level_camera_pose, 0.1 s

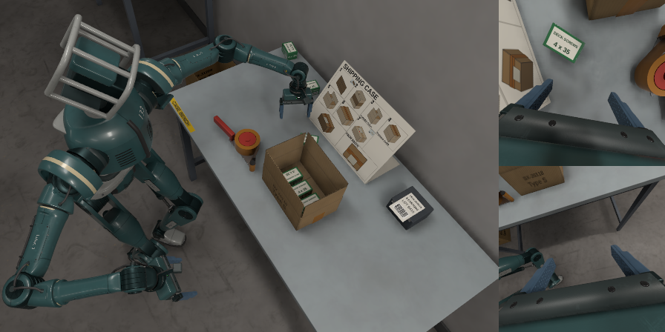R -164 1217 361, 51 82 27, 47 0 -88, 104. L 224 1331 1086, 2 98 -20, -100 0 -9, 104. Base. Camera 1443, 2 85 53, 100 -2 0
R459804340551582527547500412104 L556833522502598480400500491104 B500500500

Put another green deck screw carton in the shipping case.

L556833521 B482528461
